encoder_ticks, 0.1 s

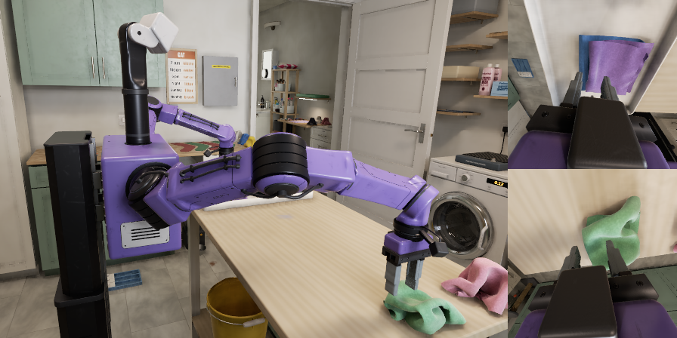R joints 129 47 28 74 -31 -84 -61, 569 -440 921, 0 0 -100, 100 3 0, 50. L joints 168 62 -4 101 -41 -81 26, 446 482 921, 1 -1 -100, -8 -100 1, 37. Torso joints 698. Base. Camera -8 -959 1357, 37 90 -24, 93 -37 2
3516,2588,2370,2886,1697,1089,1350,50,3957,2753,1997,3198,1580,1128,2347,37,698,0,0,2048

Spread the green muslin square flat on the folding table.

3472,2589,2369,2895,1666,1151,1334,50,3987,2712,1996,3205,1669,1109,2236,37,698,0,0,2048
